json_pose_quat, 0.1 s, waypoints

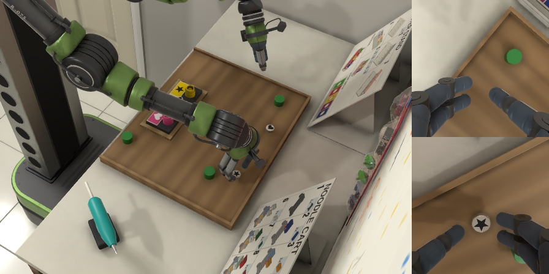R 689 -64 54, -2 -3 -100, -36 -93 4, 36, tips 0 -27 145, 12 26 147, -12 26 147. L 593 259 134, 21 15 -97, 56 -83 0, 19, tips 0 19 146, 12 -18 147, -12 -18 146. Base. Camera 962 -787 1201, -28 54 -80, 87 50 3
{"right": {"position": [0.689, -0.064, 0.054], "rotation": [0.017, 0.983, -0.181, -0.006], "gripper": 0.036, "thumb": [0.000, -0.027, 0.145], "index": [0.012, 0.026, 0.147], "middle": [-0.012, 0.026, 0.147]}, "left": {"position": [0.593, 0.259, 0.134], "rotation": [0.040, -0.947, -0.293, -0.123], "gripper": 0.019, "thumb": [0.000, 0.019, 0.146], "index": [0.012, -0.018, 0.147], "middle": [-0.012, -0.018, 0.146]}, "base": [0.000, 0.000, 0.000]}

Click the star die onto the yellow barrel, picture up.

{"right": {"position": [0.690, -0.064, 0.051], "rotation": [0.020, 0.983, -0.181, -0.006], "thumb": [0.000, -0.026, 0.145], "index": [0.012, 0.026, 0.146], "middle": [-0.012, 0.025, 0.147]}, "left": {"gripper": 0.020, "index": [0.012, -0.018, 0.146]}}
